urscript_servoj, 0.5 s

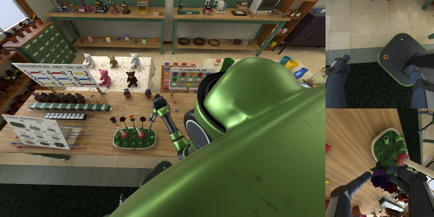R joints 12 -9 120 -10 -92 -117, 442 -257 1037, 9 43 -90, -31 87 39, 37, tips 0 -28 145, 12 27 146, -12 26 146. L joints 68 -14 55 0 -87 -41, 160 231 706, 30 -34 -89, -78 -62 -3, 126, tips 0 75 145, 12 -74 147, -12 -74 147. Torso joints 816. Base. Head -42 57. Camera 108 -54 1810, 39 -36 -85, -67 -75 1
servoj([0.2112, -0.1634, 2.0991, -0.1728, -1.6048, -2.0350]) # right
rq_move(180) # right
set_thumb([0.000, -0.028, 0.145]) # right
set_index([0.012, 0.027, 0.146]) # right
set_middle([-0.012, 0.026, 0.146]) # right
servoj([1.1845, -0.2426, 0.9659, 0.0063, -1.5187, -0.7070]) # left
rq_move(0) # left
set_thumb([0.000, 0.075, 0.145]) # left
set_index([0.012, -0.074, 0.147]) # left
set_middle([-0.012, -0.074, 0.147]) # left
set_torso([0.816])
set_base([0.000, 0.000, 0.0000])
set_head([-0.7288, 0.9997])

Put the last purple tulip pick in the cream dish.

servoj([0.1944, -0.1773, 2.0720, -0.1782, -1.5667, -2.0121]) # right
rq_move(209) # right
set_thumb([0.000, -0.020, 0.143]) # right
set_index([0.012, 0.019, 0.145]) # right
set_middle([-0.012, 0.019, 0.144]) # right
set_base([0.000, 0.000, 0.0001])
